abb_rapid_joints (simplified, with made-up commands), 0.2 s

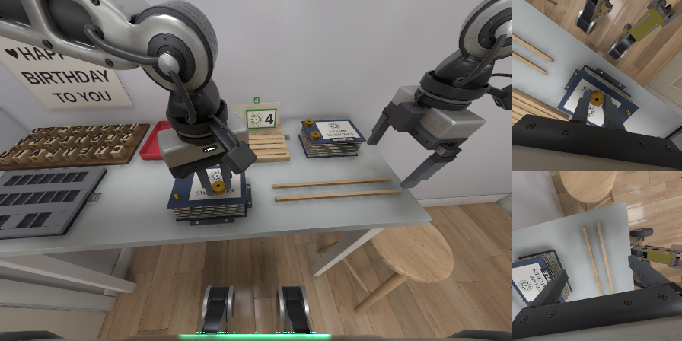R joints 131 64 -120 120 -72 88 -43, 363 -271 100, 0 0 -100, -100 -8 0, 110. L joints 128 27 -112 125 -63 70 112, 305 69 90, 0 1 -100, -44 90 0, 24. Torso joints 251. Base. Head 0 49. Camera 118 0 342, 66 0 -75, 0 -100 0
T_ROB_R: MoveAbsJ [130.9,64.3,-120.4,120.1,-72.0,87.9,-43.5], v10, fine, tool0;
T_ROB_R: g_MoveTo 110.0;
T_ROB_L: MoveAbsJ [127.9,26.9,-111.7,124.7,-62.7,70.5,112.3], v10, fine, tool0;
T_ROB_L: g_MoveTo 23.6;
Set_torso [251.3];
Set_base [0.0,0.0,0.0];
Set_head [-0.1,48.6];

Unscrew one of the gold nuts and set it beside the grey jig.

T_ROB_L: MoveAbsJ [123.3,21.1,-106.6,120.1,-64.1,72.8,93.1], v200, fine, tool0;
T_ROB_L: g_MoveTo 12.4;
Set_base [0.0,-0.1,0.0];
Set_head [-0.2,48.5];
